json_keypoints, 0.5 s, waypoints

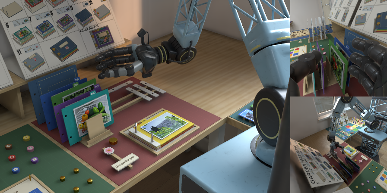R 668 93 159, 22 97 -7, 96 -23 -16, 54, tips 0 -45 176, 30 33 178, 0 32 178, -30 33 178. Camera -335 735 747, 68 -54 -50, -62 -78 0
{"arm": {"points": [642.0, -23.4, 167.7, 633.1, 101.8, 165.5, 703.9, 85.0, 153.5], "thumb": [0.0, -44.6, 175.9], "index": [30.3, 32.6, 178.1], "middle": [0.0, 32.4, 177.9], "ring": [-30.3, 32.6, 177.9]}}

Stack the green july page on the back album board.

{"arm": {"points": [644.2, -22.9, 101.4, 643.6, 100.4, 98.8, 697.7, 87.5, 89.7], "thumb": [0.0, -33.9, 176.0], "index": [30.3, 30.5, 179.0], "middle": [0.0, 30.5, 178.9], "ring": [-30.3, 30.5, 178.8]}}
